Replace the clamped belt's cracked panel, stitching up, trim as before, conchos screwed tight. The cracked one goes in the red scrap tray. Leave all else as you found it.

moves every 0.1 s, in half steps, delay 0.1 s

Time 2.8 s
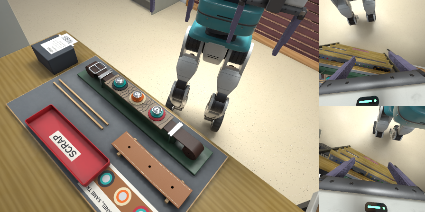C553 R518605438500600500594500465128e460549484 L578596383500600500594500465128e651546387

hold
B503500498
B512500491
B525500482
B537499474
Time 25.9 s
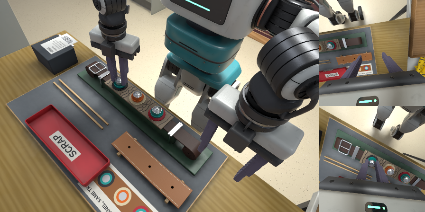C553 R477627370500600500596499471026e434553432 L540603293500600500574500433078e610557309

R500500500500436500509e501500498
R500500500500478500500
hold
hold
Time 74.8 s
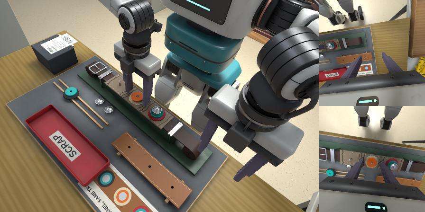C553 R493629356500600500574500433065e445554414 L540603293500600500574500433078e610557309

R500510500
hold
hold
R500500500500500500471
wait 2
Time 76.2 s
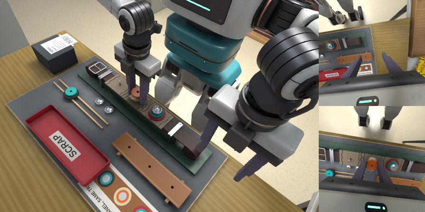C553 R493628356500600500574500433039e445554414 L540603293500600500574500433078e610557309

R498482499
R498490499
hold
hold
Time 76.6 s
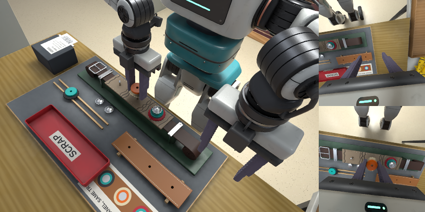C553 R492624356500600500574500433039e446552414 L540603293500600500574500433078e610557309

hold
hold
R496488500
R484478500
R453482500
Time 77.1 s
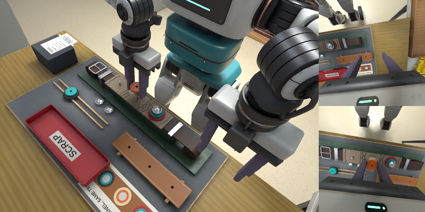C553 R492623356500600500574500433039e445552415 L540603293500600500574500433078e610557309

R425492501
R406498502
R400500503500502500500
R400500503e476502539
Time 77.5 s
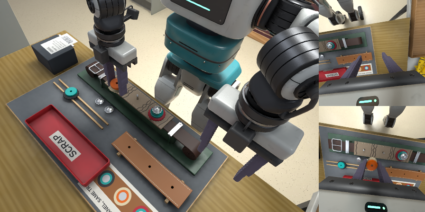C553 R475621356500600500574500433039e440553421 L540603293500600500574500433078e610557309

R401504501500500500500
R407516500
R417538502
R443566501
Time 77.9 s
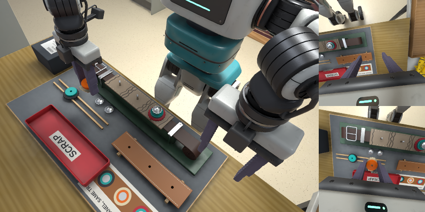C553 R454623357501600500574500433039e435555429 L540603293500600500574501433078e610557309

R472584500
R491582499
R500568500
R503546499
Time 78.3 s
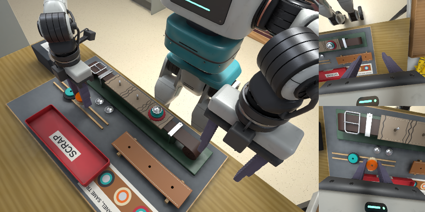C553 R448640357501600500574500433039e433563430 L540603293500600500574500433078e610557309

R502528501500500500526
R500514500
hold
hold
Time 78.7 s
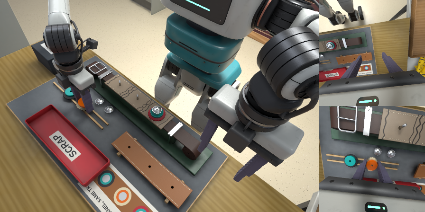C553 R449646357500600500574500433047e433567429 L540603293500600500574500433078e610557309

hold
hold
hold
hold
R500486500
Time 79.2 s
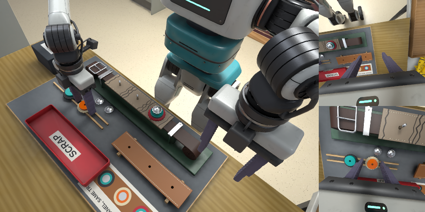C553 R449646357500600500574500433065e433567429 L540603293500600500574500433078e610557309

R500470500500502500500
R501450498500510500500
R500436500500520500500
R503424499500528500500e504458505
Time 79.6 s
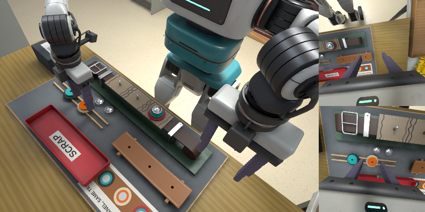C553 R449638357500600500570500429065e433564430 L540603293500600500574500433078e610557309

R505424499500534500475e507458500
R519436495500536500500e510464495
R536454491500536500500
R555474486500536500500
